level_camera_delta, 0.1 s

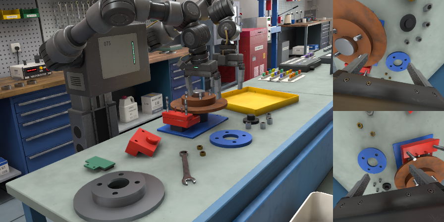R 115 289 1157, 10 99 11, -76 0 65, 110. L 212 286 1259, -9 99 -12, 76 0 -64, 110. Base. Camera 459, -2 29 96, 100 7 0

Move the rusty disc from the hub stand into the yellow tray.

R485496542501500500500 L480499547499500501500 B500500500
